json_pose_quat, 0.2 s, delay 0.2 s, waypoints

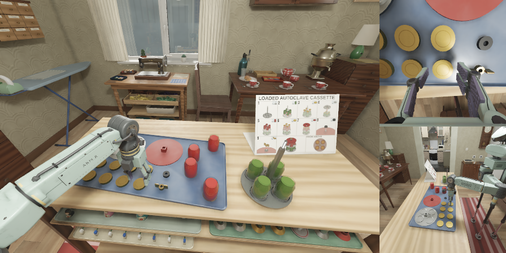R 611 240 45, 0 0 -100, -9 -100 0, 63. Base. Camera 244 6 560, 82 6 -57, 7 -100 0
{"arm": {"position": [0.611, 0.240, 0.045], "rotation": [0.002, -0.999, 0.047, 0.000], "gripper": 0.063}, "base": [0.000, 0.000, 0.000]}

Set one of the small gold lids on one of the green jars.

{"arm": {"position": [0.610, 0.240, 0.023]}, "base": [-0.001, 0.000, 0.000]}
